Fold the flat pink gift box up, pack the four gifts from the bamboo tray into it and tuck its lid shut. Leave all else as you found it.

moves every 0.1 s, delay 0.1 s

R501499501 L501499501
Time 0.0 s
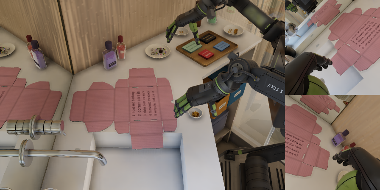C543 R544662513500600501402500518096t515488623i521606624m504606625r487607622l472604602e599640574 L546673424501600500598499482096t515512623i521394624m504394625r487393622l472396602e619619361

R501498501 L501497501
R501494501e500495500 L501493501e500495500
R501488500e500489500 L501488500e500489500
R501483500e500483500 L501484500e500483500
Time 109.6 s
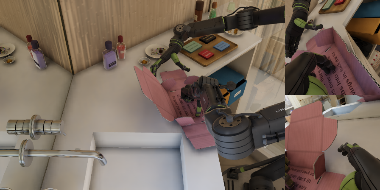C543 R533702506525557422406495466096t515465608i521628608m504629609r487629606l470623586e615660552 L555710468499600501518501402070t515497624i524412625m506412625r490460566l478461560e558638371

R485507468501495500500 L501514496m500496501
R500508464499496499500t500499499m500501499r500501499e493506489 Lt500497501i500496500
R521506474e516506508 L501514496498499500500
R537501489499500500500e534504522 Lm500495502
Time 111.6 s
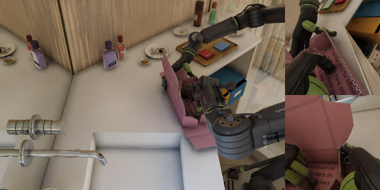C543 R545704493519556419402501478096t510473614i521623611m503620618r487617615l472612597e629659560 L555709468499600500519500402070t515497625i524411625m506412625r490460566l478461560e558638371

Ri500499501m501494502
Rt503504503i500497503m501491504r500498502l499501499
Rt501505503i500495504m501490504l499500500 Lm499488501
Rt501506503i500494504m501489504r500497502 Li500501500
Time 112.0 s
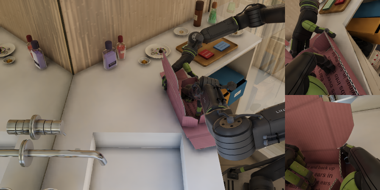C543 R545703493519556419402501479096t512476616i521622613m503619619r487616616l472610598e629659560 L555709467499600501519501402070t515496624i524411626m506411625r490460566l478461560e558638371

Rt502508504i500493504m501489504r500497502l499500500 Lm499488501
Rt502509504m501489504 Lt501492500i500501499m499488501
Rt502509504i500494503m502488504r500498501
Rt501510503i500494503m502488503r500497501l500500499
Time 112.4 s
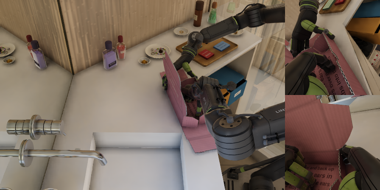C543 R545703493518556419402501479096t511480618i520618616m503616620r487614618l472608600e629659560 L555709467499600501519501402071t515496624i524412625m506409625r490460566l478461560e558638371

Rt501510503i500493503m501487503r500496502
Rt501511504i500492504m501486504r500495502l499500500 L501506497t501491500m499491501
Rt501512504m501485504r500495502l499501499 L501490496499500499500t501491501m499492502
Rt501513504i500492504r500494502 L501471495500500499500t500498500m500500501
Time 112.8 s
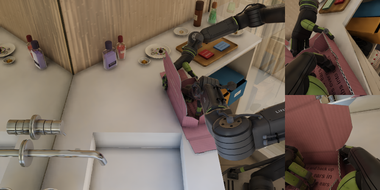C543 R545703493518556419402501479096t512480618i521616617m504615621r487611619l472606601e629659560 L555708467500600500519500402067t516489624i524412625m505403626r490460566l478461560e558637370

Rt499516504i500492503m500486503l500501499 L503453495502500500500t499504500m501508499e498473488
R504500498501498499500t498515504r501497501 L507451487505499501500t499503500i500503501m501507499e502474479
R507500497501495499500t497511503i499494503m500489503 L512463474510499502500t499501500i500502500m500498499
R507500497500494499500t498509503 L516476463515500503500t500489500i500506500m500499500r500500498l501500499
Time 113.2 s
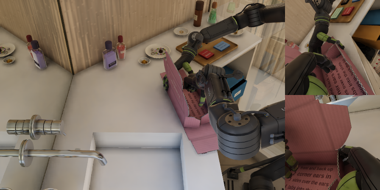C543 R546703492521556420403502476096t513482619i522616617m505616622r487609620l473604602e629659560 L557690461498600508520509402065t515491624i524414626m506409626r490460566l478461560e560628359

R504500497500496499500t499508502i499495502 L519486458517500504500t500498500i500503500m500505500r500500499l501500500
R502500498t499506502i499495502m500490503 L520493457518499504500t500499500m500502500
Rt500504501i499497501m499491502r501498501 L520496457518499504500t501489498i500508499m500508499r500500499l500500499
Rt500503500r501499501 L518497461517498504500t500498500i500504500m500505500r500500501l499500500
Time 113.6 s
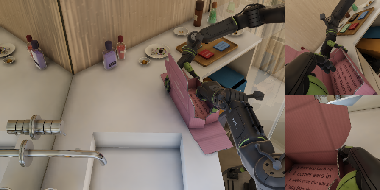C543 R547703492524556421404502473096t513481619i522617617m505616622r487609620l473604602e629659560 L565685444492593535519536409056t515486624i524418625m506411625r490460565l479461559e579633331

Rt500502500i499498501 L515501470513497503500i500501500m500503500l500500501
L513504476509497503500t500494500i500504500m500505500r500500499l500500499
Rt499505502i499496502m500489503 L511504479508496503500t500501500i500501500m500502500r499500500l501500500
Rt498507503i499495503m500488503 L509504484507496502500m500505500
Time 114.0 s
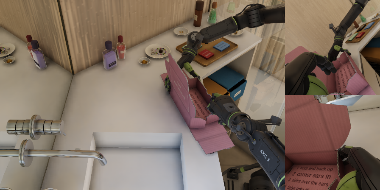C543 R547703492524556421404502472096t513480618i522617617m505615622r488609621l473604602e628659560 L571685433485586549522552417044t515479624i524424625m506418625r490460565l479461559e598635318

L508505489505496501500r500500501
Rt498506502i500496502m499491502 L506505491503497501500m500504500
Rt499504501i500497501m499492502 L506505492503497501500
Rt500502500i500499500m499493501r500500499 L505505491503496502500
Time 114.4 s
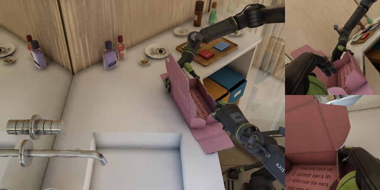C543 R547703492524556421404502472096t513480619i522617617m506615622r488609621l473604602e628659560 L573687429481582554525557422047t515484624i524422625m506422625r490460566l479461559e609639315

Rt501501500r500501500 L506505491503496501500
L506505492503497501500
Rt499503501i500498501m498491502r500500501 L505505491503496502500
Rt498506502i500497501m498490502r500499500 L506507490503495502500t500496500i500502500m500502500r500500499
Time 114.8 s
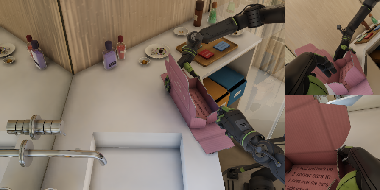C543 R547703492524556421404502472096t514479618i522617617m505615622r488610621l473604602e628659559 L575689425476579557527562426047t515484624i524422625m506422625r490460566l479461559e620644313

Ri500496502 L508509488504494502500t500499500i500501500r500499500
L508510486504493502500t500496500i500502500
Rr501498501 L508510486504493502500t500501500i500501500r500500501e543513506
Ri500497501m499492502r501497501 L510512485505492503500t500499500m500501500e550515511
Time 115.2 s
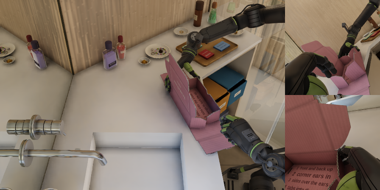C543 R547703492524556421404502472096t513480618i522616617m505615622r488610620l473604602e628659559 L577693420468574559532567433042t515481624i524424625m506424625r490459566l479461559e637650315

L513517479507489504500t500501500i500501500e566517520
Rt499504501i500498501r500499500 L515524474508486504500t500498500e573518530
Rm499490502 L515531476508485504500t500494499i500503499m500503499r500500498l500500499e565520539
L511536484507486504500t500499500i500501500m500501500r500500499l500499500e548524542
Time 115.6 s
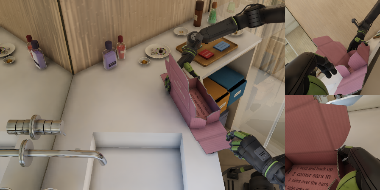C543 R547703492524556421404502472096t513480618i522617617m505615622r488610620l473604602e628659559 L582703410452565559539576449040t515480624i524425625m506425625r490460566l479461559e666658327

Rr501498501 L505538494505489504500t500501500l500500501
L501539501503492503500r500500501l500500501
L499537504502493502500
L499529504501494501500
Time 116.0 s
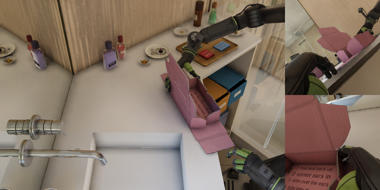C543 R547703492524556421404502472096t513480618i522617617m505615622r488609621l473604602e628659559 L583719409440558555542581459040t515480624i524426625m506426625r490460566l479461560e675669343

L500514502
Ri500497501r500499500 L500503500
hold
hold
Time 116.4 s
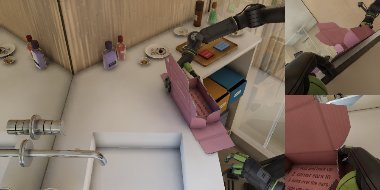C543 R547703492524556421404502472096t513480618i522616617m505615622r488609620l473605602e628659559 L583723409439558554543581461040t515481624i524426625m506426625r490460566l479461560e675672346

Rt498505502
Rt497506502i500497502r501498501
L500500500
Rt498505502m498492502
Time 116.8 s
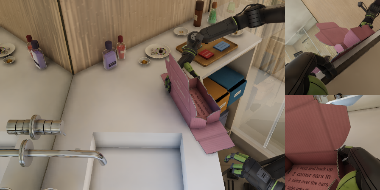C543 R547703492524556421404502472096t513480619i522617617m505615622r488609621l473605602e628659559 L583723410439558554543581460040t515481624i524426625m506426625r490460566l479461560e675672346

Rt499504501i501497501m498493502r500499500
Rt500503501i501498501r500500499
Rt501502500i501499500m498494501
Ri500499500 L499499501
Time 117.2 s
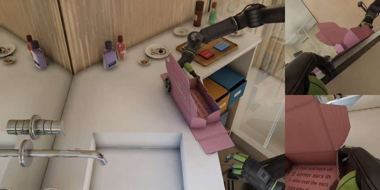C543 R547703492524556421404502472096t513480618i522617617m505616622r488609620l473605602e628659559 L583723410439558554543581460040t515481624i524426625m506426625r490460566l479461560e675672346

Rm499493502 L498500507501499500500
Rt499504501i500498501m499491502 L496501515
Rt498508503i500496502m499490502r500499501 L495501520501499500500
Rt497510503i500495502r500498501 L495500521501498500500
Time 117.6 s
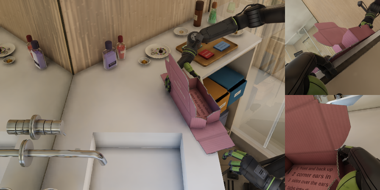C543 R547703492524556421404502472096t513480618i522616617m505615622r488609620l473605602e628659559 L581723415438557554543582462040t515481624i524426625m506426625r490460566l479461560e674675350

Rt497509503i500495502r500497501 L496491514500500500500
Rt499507502i500496502r501496501 L497479507500502500500
Rt500506502 L497474502500503500500
Ri500496502m498491502 L497473502500504500500
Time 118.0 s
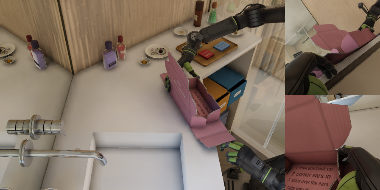C543 R547703492524556421404502472096t511481619i521617616m505616621r488608620l472605602e628659559 L580716419439557555543582462040t515481624i524426625m506426625r490460566l479461560e674674349

Rt501505502m498492502r500498501 L495471505499506499500
Rr500501500 L493470509499509499500m501499500
Rt501505502m498492502 L492469511499510499500
Rt501505502i502494503 L492469511498510499500t500501500i500499500m501498500
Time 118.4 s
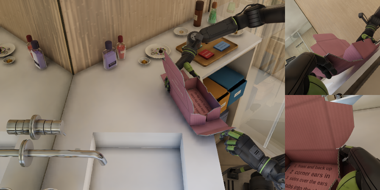C543 R547703492524556421404502472096t512479618i521620615m505617621r488608621l472606601e628659559 L578704423447559561539581456040t515481624i524426625m506426625r490460566l479461560e665671337

Ri502493504m498491502r499501500 L490474515498512499500
Rt500505501i502492504 L488482520499514499500t500502500i500498500m500497500
Rt499506502 L487487524499515499500i500499500m500496501
Ri501496502 L486490526498516499500t500502500i500498500m500495501
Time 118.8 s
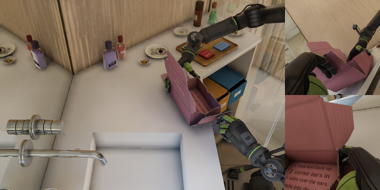C543 R547703492524556421404502472096t514480618i522617617m505615622r487609621l472606601e628659559 L573695432461561569530579447043t515482624i524424625m507425625r490460566l479461560e642669327

Rt498505502m499492502 L486493525497515499500
Rt498506502i501496502 L487496525498513499500m500496500
L489499525496509498500m500498500
Rt499504501i501496502m499493502 L491501524493505497500m500499500
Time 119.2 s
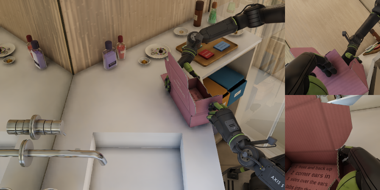C543 R547703492524556421404502472096t512480618i522617617m505616622r487609621l472606601e628659559 L569695443476566572521575438045t515483624i523425625m507422625r490460566l479461560e615666327

Ri501497502 L493503521489502497500
Rt502502501i500497501m499493502r501499500 L495505518485500496500t500499501m500499501
Ri500497501r501498500 L497506513483500494500t500499500m500501500
Rt503502501 L498507509482500494500t500498500i500501500
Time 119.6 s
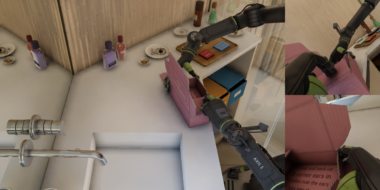C543 R547703492524556421404502473096t511480618i522617617m505616622r487609620l472606601e628659559 L566697449482580557525560424045t515483625i524423625m507422625r490460566l479461560e593657331

Rm499492502 L500508507482500494500t500496499i500502500
L501510505482500494500t500493499i500504500m500503500r500500498l500500498
Rt502504502 L502510501484500495500r500500497
Rr501498501 L502508499486501495500l500500498
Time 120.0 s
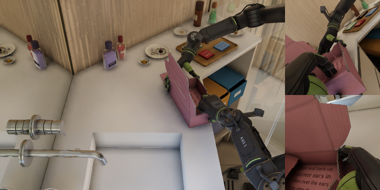C543 R547704492524556421404502472096t512479618i522617617m505616622r487609620l472606601e628659559 L566702451489593535529536412037t515477624i524425625m507425625r490460565l478461558e577646338

Ri499497502 L502506499487501495500r500499498l500499498
L501503499488500496500t500497500i500504500m500503500
Rt501504501i499498501m499493501 L500501499488500496500t500497500
Rt501503501r500499500 L500501499488501496500t500497500i500504500m500503500l501500500
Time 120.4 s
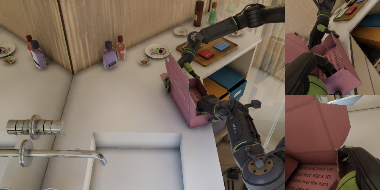C543 R547703492524556421404502472096t513479618i522617617m505616622r488608621l472606601e629659559 L566704449495598517531517406032t515474623i524427625m507427625r490459563l478460557e569639345

Rt501502500i500498500 L500501499488500496500t500497500i500504500m500503500
Rt501503501i500498501m499492502 L500501499488500496500t500497500i500504500m500503500
Rt500505501i500497501r501498501 L500500500492500498500t500497500m500503500
Rt499508503i500496502m499491502r501497501 Lt500497499i499504499m499504499
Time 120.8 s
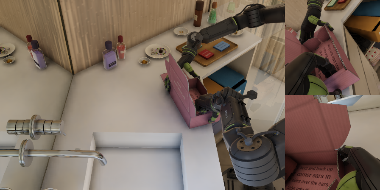C543 R547704492524556421404502472096t514479618i522617617m505616621r487608620l472606601e629659559 L565704449500600501531501405025t515470623i524430625m507430625r490459563l479460557e563633353

Rt498509503i500495502m499490502r501496501 Lt500497499i499504499
Rt497510503i500495502 L501500499500500500500m500503500
Rt497509502 Lt500498500i500504500
Rt498508502 Lt500497500m500503500
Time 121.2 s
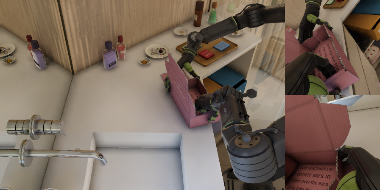C543 R547703492524556421404502472096t513481619i522617617m505616621r488607621l472606601e629659560 L566704449500600500531500405021t515468623i523432625m506432625r490459563l479460557e563633353

Rt498507502r501500500 Lt501495499i500505499m500504499l500500499
Lt501493499i499506499m500505499r500500499
Lt501492498m500505499
Rr500497501 L501499499t501491498i499506499m500505499
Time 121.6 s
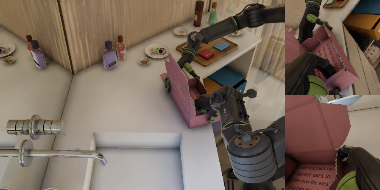C543 R547704492524556421404502472096t513481619i522617616m505616621r488608621l472606601e628659559 L565705449500600500531500405017t516467623i523435625m506434625r490459562l479460556e563633353

Lt501489497i500507498m500506498
Lt501488496r499500499l500500499
Rt499506502i499496502r501500500 Lt501487496i499507498m499506498
L501499501t501486495
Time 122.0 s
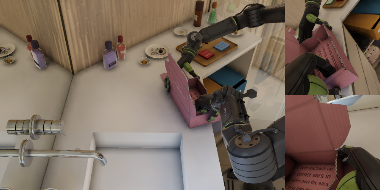C543 R547703492524556421404502472096t513481619i522617616m505616621r488607621l472606601e628659559 L566705448500600500531500405011t516464623i524438624m506438624r490459561l479460555e563633353

Rm499490503 Lt501486495i499506498m499505498r500500499
Ri500496502m499492502r500498501 Lt501484494i500506498m500505498
Rt500505502 Lt502483494l500500499
Rm499491502 Lt502482493i499506499m500505499
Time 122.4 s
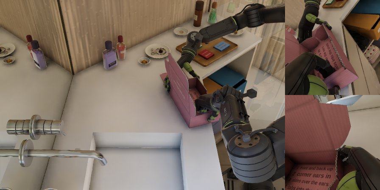C543 R547703492524556421404502472096t512480619i522618616m505617621r487608621l472606601e628659559 L566705449500600500531500405007t516463623i523441624m506441623r490459560l478460555e563633353

Rt498504501i500497501m499493502r500499500 L500498500501500500500t502482493r500500499
Rt500502501i500499501m500498501r501500500l500501500 L500498499503500501500t502481492i499506498m500505498r500499498l501499499
Rt500500499i500501499m500501499r500501499 L501498499506500502500t501483494i499505499m500504499r500499497l501499498
Rt500498499i500503498m500502498r500503499l500502498 L501498499507500502500t501488496i500503499m500502499
